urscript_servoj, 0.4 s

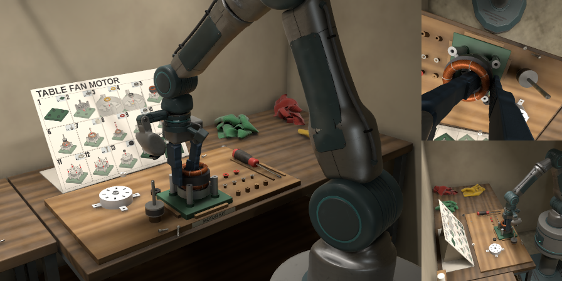R joints -13 15 117 -1 46 10, 480 101 90, 3 0 -100, -5 100 0, 23. Torso joints 52. Base. Camera -441 611 579, 78 -51 -35, -56 -83 -2
servoj([-0.2246, 0.2649, 2.0340, -0.0095, 0.8099, 0.1788])
rq_move(191)
set_torso([0.052])
set_base([0.000, 0.000, 0.0000])

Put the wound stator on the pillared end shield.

servoj([-0.2289, 0.2833, 2.0411, -0.0208, 0.7877, 0.1929])
rq_move(222)
